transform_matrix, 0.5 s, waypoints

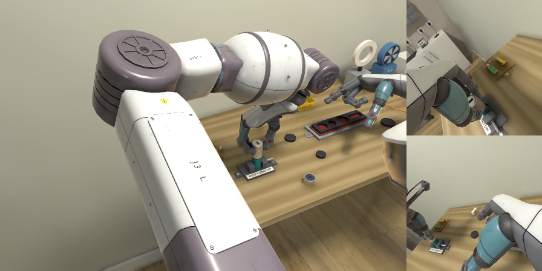R 602 -381 142, 1 82 -57, 100 -2 0, 85, tips 21 -14 152, 21 129 153, 8 54 93. L 657 -109 93, 0 0 -100, -29 -96 0, 19, tips 21 -38 153, 34 -77 155, 9 -78 155. Base. Camera 152 292 643, 71 -33 -62, -46 -88 -6
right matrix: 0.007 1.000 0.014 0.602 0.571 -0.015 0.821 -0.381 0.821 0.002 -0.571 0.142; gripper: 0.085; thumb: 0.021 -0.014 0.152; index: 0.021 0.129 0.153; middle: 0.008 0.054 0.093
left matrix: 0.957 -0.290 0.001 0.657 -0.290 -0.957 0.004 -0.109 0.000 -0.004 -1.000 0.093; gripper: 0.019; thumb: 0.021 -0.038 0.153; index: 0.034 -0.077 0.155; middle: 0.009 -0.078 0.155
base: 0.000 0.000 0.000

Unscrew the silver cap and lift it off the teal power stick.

left matrix: 0.942 -0.336 0.000 0.657 -0.336 -0.942 0.004 -0.108 -0.001 -0.004 -1.000 0.095; gripper: 0.022; thumb: 0.021 -0.037 0.153; index: 0.034 -0.079 0.155; middle: 0.009 -0.079 0.154
